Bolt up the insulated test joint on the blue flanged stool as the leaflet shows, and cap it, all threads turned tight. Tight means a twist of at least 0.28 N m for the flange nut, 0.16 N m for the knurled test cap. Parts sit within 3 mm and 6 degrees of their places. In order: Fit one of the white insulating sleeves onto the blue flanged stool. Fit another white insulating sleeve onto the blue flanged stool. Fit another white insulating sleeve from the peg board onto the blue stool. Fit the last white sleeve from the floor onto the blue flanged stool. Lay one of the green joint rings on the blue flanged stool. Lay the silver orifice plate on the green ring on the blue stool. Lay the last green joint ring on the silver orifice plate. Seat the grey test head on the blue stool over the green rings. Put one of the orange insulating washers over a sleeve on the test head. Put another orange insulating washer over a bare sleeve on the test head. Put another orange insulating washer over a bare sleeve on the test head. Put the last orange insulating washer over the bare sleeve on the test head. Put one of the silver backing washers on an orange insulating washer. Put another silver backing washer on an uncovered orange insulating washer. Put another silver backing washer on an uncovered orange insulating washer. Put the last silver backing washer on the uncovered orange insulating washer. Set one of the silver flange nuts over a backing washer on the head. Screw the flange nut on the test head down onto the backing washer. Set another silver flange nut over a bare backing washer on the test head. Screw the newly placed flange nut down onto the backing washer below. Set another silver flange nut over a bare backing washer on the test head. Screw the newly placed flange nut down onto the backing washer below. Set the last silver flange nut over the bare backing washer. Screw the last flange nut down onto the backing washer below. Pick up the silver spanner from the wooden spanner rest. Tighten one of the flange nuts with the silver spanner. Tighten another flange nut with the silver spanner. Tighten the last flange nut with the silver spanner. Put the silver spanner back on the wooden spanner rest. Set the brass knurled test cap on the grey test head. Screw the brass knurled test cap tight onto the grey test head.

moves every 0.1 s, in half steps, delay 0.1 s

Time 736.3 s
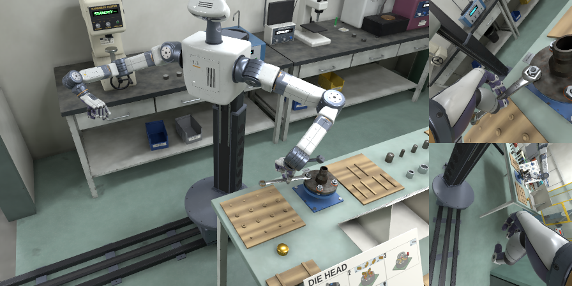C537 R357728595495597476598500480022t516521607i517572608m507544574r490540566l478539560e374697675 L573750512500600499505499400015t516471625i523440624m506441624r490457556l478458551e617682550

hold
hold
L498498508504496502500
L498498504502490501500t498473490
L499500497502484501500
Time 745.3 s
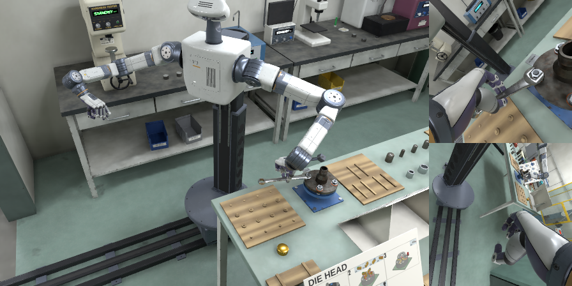C537 R357728595495597475598500481022t516521607i517572608m507544574r490540566l478539560e374697675 L573750512500600500516500401014t514468624i523439625m506438625r490457556l478458551e617683551

L495498493500492500500
L491498491500494500500
L491498491
L494498495500498500500
hold
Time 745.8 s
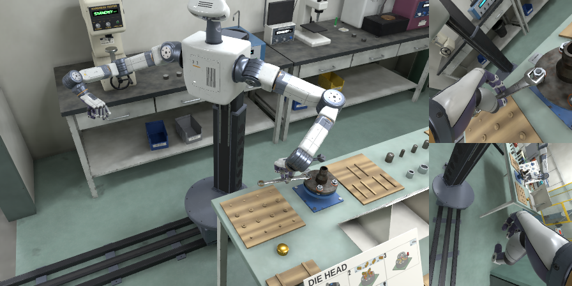C537 R357728595495597475598500481022t516521607i517572608m507544574r490540566l478539560e374697675 L572750511500600500520500402014t514467624i524438625m506437626r490457556l478458551e616682549

hold
hold
L487500494
L477498487500502500500
L479498488t504477491m499510495
hold
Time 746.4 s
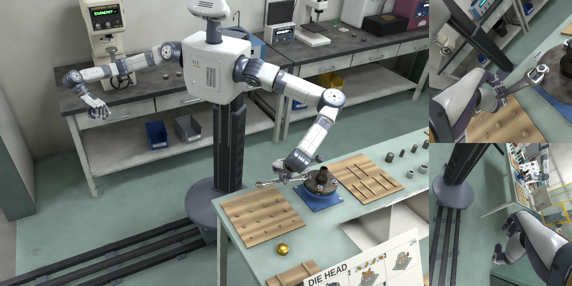C537 R357728595495597475598500480022t516521607i517572608m507544574r490540566l478539560e374697675 L569750509500600500520500402014t514467624i524438625m506437626r490457556l478458551e616680547

hold
hold
hold
hold
hold
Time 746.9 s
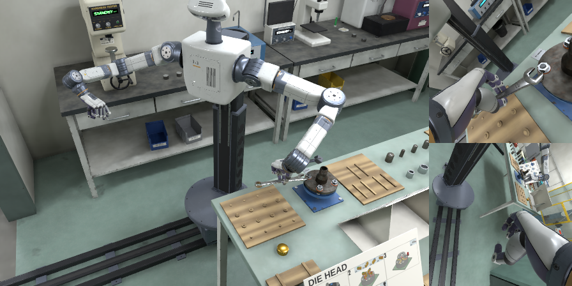C537 R357728595495597475598500481022t516521607i517572608m507544574r490540566l478539560e374697675 L569750509500600500520500402014t515467624i524438625m506437625r490457556l478458551e615678545

L505498504500502500500
L512498508
L515498510500502500500
L514498507
L509498504
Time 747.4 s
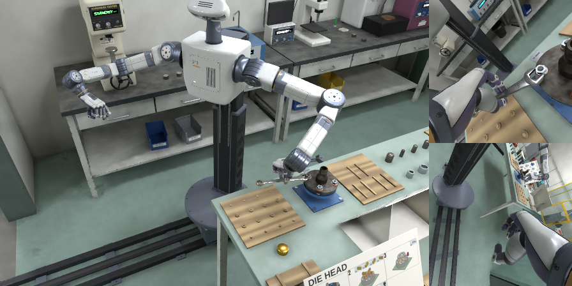C537 R357728595495597475598500480022t516521607i517572608m507544574r490540566l478539560e374697675 L571750510499600500518500402014t514467624i524438625m506437625r490457556l478458551e616681548

hold
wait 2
L504500502
L507500503
L511500505
L511498505
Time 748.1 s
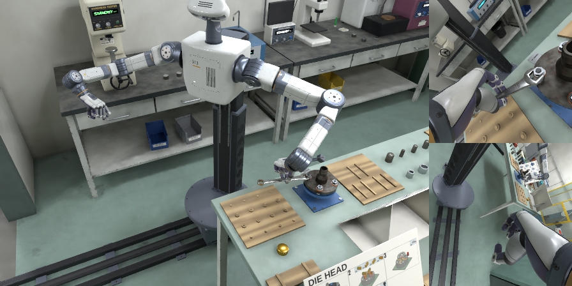C537 R356728595495597475598500481022t516521607i517572608m507544574r490540566l478539560e374697675 L572750511500600500518500402014t514467624i524438625m506437625r490457556l478458551e617683550

hold
L504500502
hold
hold
L500498500
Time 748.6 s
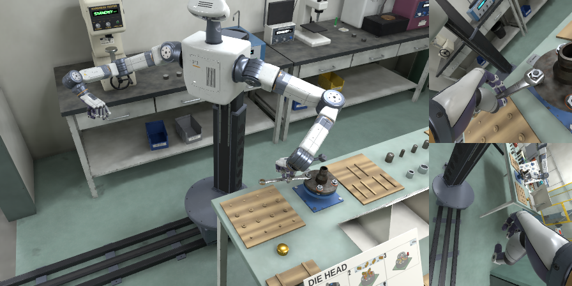C537 R356728595495597475598500481022t516521607i517572608m507544574r490540566l478539560e374697675 L573750512500600500518500402014t514467624i524438625m506437625r490457556l478458551e617683551

L499498506500508500500t506467485i497517493m500515494l500500501
L498498517500520500500t507462481i497520492m500518492
L497498521500524500500t507461480
L498498514t507460479m498517492
L499500511
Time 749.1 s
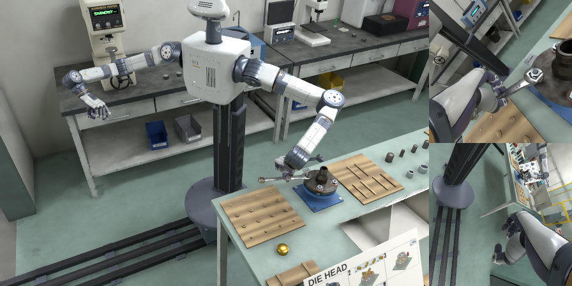C537 R356728595495597476598500480022t516521607i517572608m507544574r490540566l478539560e374697675 L573749513500600500507500400013t516468625i524440625m507440624r490457556l478458551e617683551

hold
hold
L499500515501508498500m500514493
L499500520501514498500
hold
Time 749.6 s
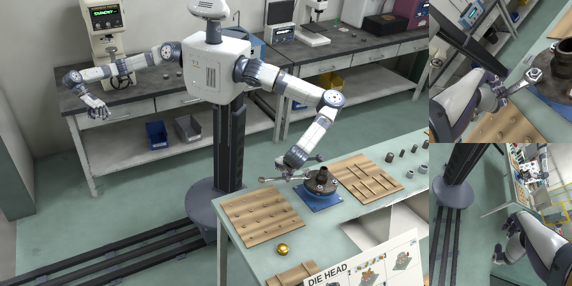C537 R356728595495597476598500480022t516521607i517572608m507544574r490540566l478539560e374697675 L573750514500600499502499400013t517470625i523440625m506441624r490457556l478458551e617683551

Li497517493m499512494
hold
L499500515
hold
L498500517504504502500
L499498520504508502500t503457478i498516493m499511495
L500498522504508500500
